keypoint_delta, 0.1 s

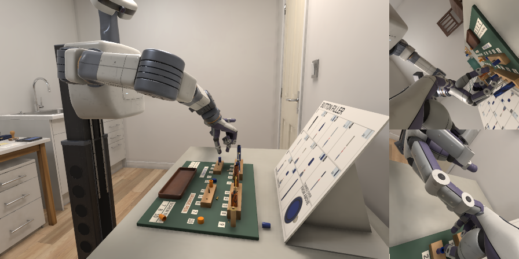R 109 248 866, 0 100 0, 84 0 53, 13, tips 15 27 125, 15 66 126, 7 44 74, -10 40 66, -22 39 59. L 117 146 933, 60 0 -80, 80 0 60, 96, tips 15 12 123, 23 -106 124, 6 -106 125, -10 -40 66, -21 -39 60. Base. Camera 1121, -1 18 98, 100 3 0

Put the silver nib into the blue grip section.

R500504500t500500500i499500500m500500500r500500500l500500500 Lt500500500i500500500m500500500r500499500l500500500 B500500500
